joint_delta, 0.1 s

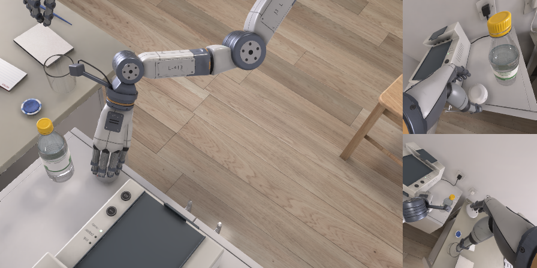R joints 95 32 -64 95 -116 100 -126, 511 -100 384, 0 0 -100, 100 0 0, 96, tips 15 -12 123, 21 106 124, 4 106 125, -13 107 122, -28 104 102. L joints 54 4 -49 59 8 -76 72, 611 56 98, 7 -13 -99, -87 -49 0, 81, tips 15 1 125, 21 -95 125, 4 -95 125, -12 -96 122, -27 -94 107. Torso joints 622. Camera 960 503 1077, -46 -26 -85, -60 79 8

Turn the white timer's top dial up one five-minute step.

L496498498491496510502494t500496500i500505500m500505500r500505500l500506502
